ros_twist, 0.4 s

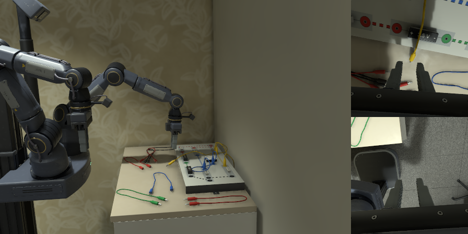R 247 -391 1066, 0 0 -100, 0 -100 0, 25. L 577 119 903, -8 -1 -100, 11 -99 0, 25. Base. Camera 463 -1474 1371, 8 98 -20, 100 -9 -3

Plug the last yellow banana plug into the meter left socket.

right_twist: {linear: {x: 0.000, y: 0.000, z: 0.000}, angular: {x: 0.00, y: 0.00, z: 0.00}}
right_gripper: {position: 0.025}
left_twist: {linear: {x: -0.029, y: -0.018, z: -0.080}, angular: {x: -0.05, y: 0.31, z: 0.25}}
left_gripper: {position: 0.025}
cmd_vel: {linear: {x: 0.000, y: 0.000}, angular: {z: 0.000}}
